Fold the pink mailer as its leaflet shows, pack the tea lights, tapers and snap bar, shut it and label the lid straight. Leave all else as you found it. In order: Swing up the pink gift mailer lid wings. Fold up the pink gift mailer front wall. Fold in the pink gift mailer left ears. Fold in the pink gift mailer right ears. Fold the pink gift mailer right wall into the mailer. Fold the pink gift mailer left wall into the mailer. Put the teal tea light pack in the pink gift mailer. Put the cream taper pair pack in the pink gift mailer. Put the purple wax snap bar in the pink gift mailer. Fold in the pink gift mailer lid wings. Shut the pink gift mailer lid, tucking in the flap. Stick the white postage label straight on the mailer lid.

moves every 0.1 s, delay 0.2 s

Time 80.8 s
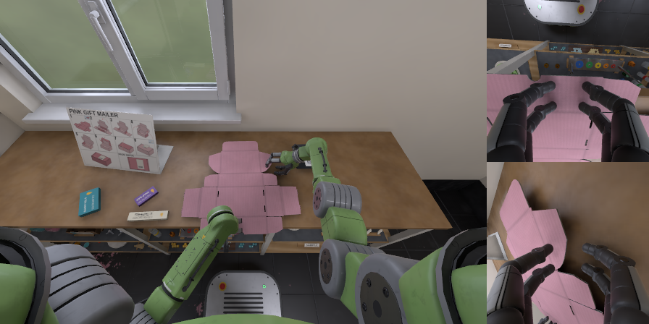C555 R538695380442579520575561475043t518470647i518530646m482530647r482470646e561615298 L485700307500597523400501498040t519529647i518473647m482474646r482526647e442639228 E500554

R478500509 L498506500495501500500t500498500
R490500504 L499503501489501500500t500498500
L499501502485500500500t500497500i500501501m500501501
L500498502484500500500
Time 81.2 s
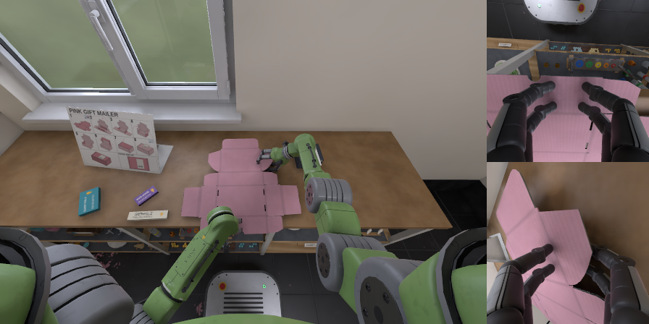C555 R527694385442579520575561475043t518470647i518530646m482530647r482470646e557614302 L486700307500598522400501498040t518528647i518473647m482474646r482525646e443638229 E500554

L498493508488501496500t500497500m500501500
Ri500499500 L495489516494501490500t500499500i500502500
L492489524499500484500i500502499
L490494528501500481500
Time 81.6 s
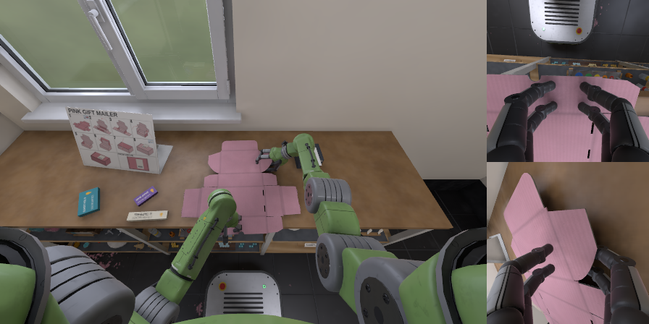C555 R527694384442579520575561474044t518470647i518530647m482530647r482470646e556614301 L485699307502600502400503498036t518525647i518473648m482475647r482525646e449637237 E500554

R499499499500499500500 L490497531501500479500t500500499m500499500
L491498531501500479500
L493501523501500485500
L497507510
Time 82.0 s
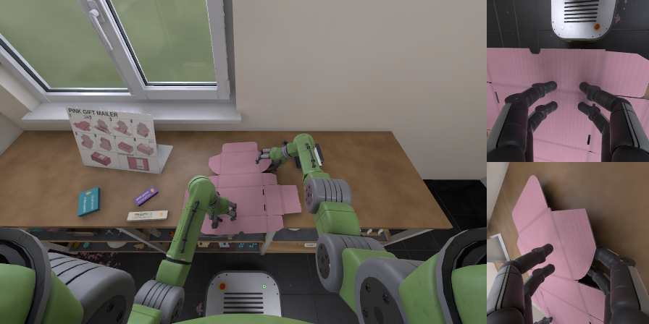C555 R527694385442579520575561475043t518470647i518530647m482530647r482470646e556614301 L483696319528596500404528498033t518525647i518475647m482475647r482525646e452638243 E500554

R500499498 L499510500
L500511497
Rm500498499 L501510497t500502501r500502501
Lt500504502
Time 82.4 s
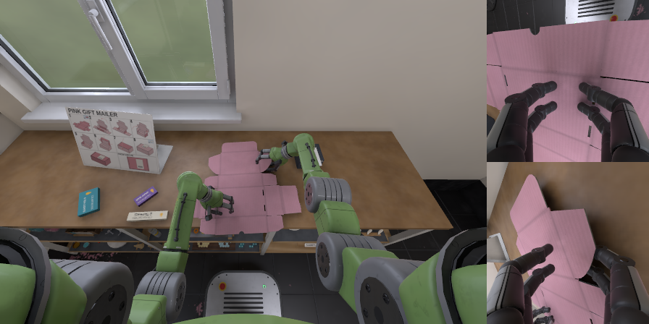C555 R527694384442579520575561475043t518470647i518530647m482531647r482470646e557614301 L481697325541591501409541499032t518523645i518475647m482475647r482523646e452638247 E500554

L502508497t500506503r500505502
Rm500496499 Lt500507503r500506502
Rm500495499 Lt500508504r500507502
R500498500502498500500 Lt501509504r500508502
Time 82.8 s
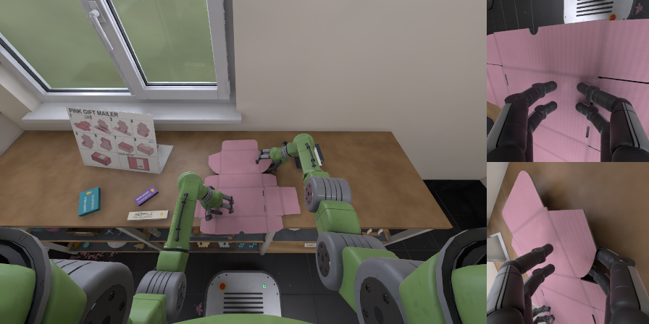C555 R527694385442579520575561475043t518470647i518530647m482533647r482470646e557614302 L481698326540592501408540499029t518520644i518475647m482475647r482521645e452639248 E500554

R499494501507489500500m500495499 Lt501510504r500509503
R498489501513480499500m500495499 L502508497t500511504r500509503
R500484498516476497500m500495499 Lt500511504r500510502
R501482494517476495500m500495499 Lt500512504
